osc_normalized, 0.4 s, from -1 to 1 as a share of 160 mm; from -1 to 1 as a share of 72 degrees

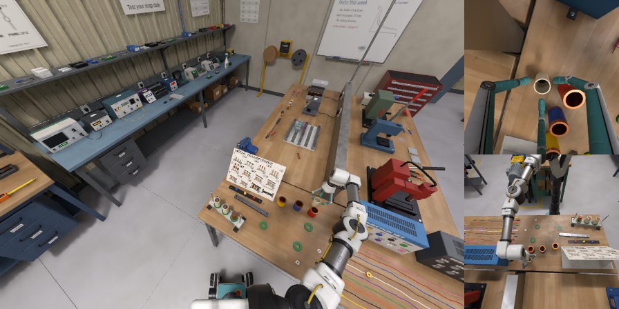R 582 -650 87, 0 0 -100, -76 65 0, 56, tips 0 -34 199, 29 17 199, -30 17 199. Base. Camera 57 -14 1137, 68 -1 -73, -2 -100 -1

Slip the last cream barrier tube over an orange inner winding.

[0.001, -0.004, -0.136, 0.000, 0.000, 0.000, 0.36, 0.000, 0.000, 0.000, 0.000, 0.000, 0.000, 0.000, 0.000, 0.000, 0.000, 0.000, 0.000]
